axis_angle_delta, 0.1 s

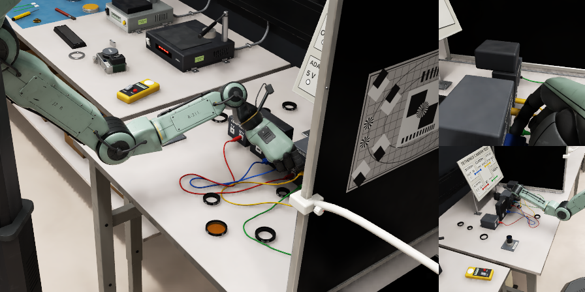R 413 -668 68, 32 -41 -86, -79 -62 0, 5, tips 20 40 128, 25 74 131, 8 54 76, -13 51 67. Base. Camera -1091 -648 1098, 83 10 -55, 15 -99 5

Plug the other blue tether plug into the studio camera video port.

position: 0.1 0.0 0.0; rotation: -0.02 0.12 0.99 0.1; gripper: 0.0; thumb: 0.5 1.6 -0.7; index: 0.2 -1.6 -0.9; middle: 0.0 0.0 0.0; ring: 0.0 0.0 0.0
base: 0.0 0.0 0.0
